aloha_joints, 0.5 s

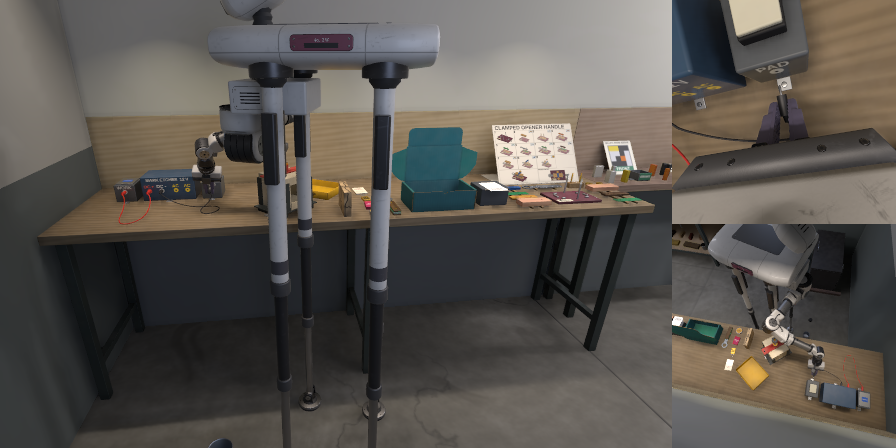R joints 101 101 -112 114 61 -62 -80, 582 -420 855, 21 -42 -88, -96 -28 -9, 13. Torso joints 661. Base. Camera -178 1101 1366, 13 -92 -38, -99 -14 0
[1.755, 1.770, -1.952, 1.997, 1.060, -1.078, -1.394, 0.12, 0.661, 0.000, 0.000, 0.000]

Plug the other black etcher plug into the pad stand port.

[1.739, 1.758, -1.951, 1.912, 1.089, -1.056, -1.456, 0.00, 0.661, 0.000, 0.000, 0.000]
